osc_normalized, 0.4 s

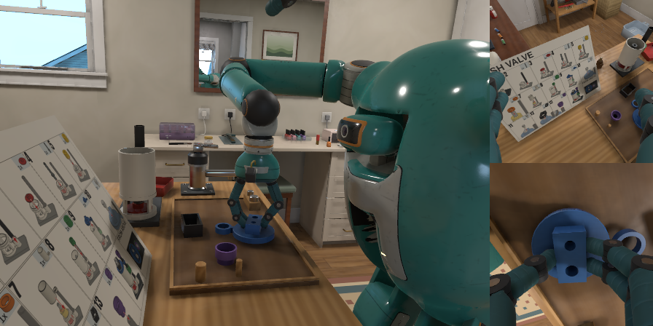R 338 -70 50, 0 0 -100, 94 -33 0, 24, tips 0 -21 145, 12 20 146, -12 20 146. L 425 231 425, 70 -45 -56, -57 -82 -4, 126, tips 0 75 145, 12 -74 147, -12 -74 147. Base. Camera 495 589 333, -19 -95 -23, -98 18 5

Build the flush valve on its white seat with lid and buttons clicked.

[0.018, -0.009, 0.428, -0.007, 0.008, -0.028, 0.85, 0.000, 0.000, 0.000, 0.000, 0.000, 0.000, 0.000, 0.000, 0.000, 0.000, 0.000, 0.000, 0.000, 0.000, 0.000, -1.00, 0.000, 0.000, 0.000, 0.000, 0.000, 0.000, 0.000, 0.000, 0.000, 0.000, 0.000, 0.000]
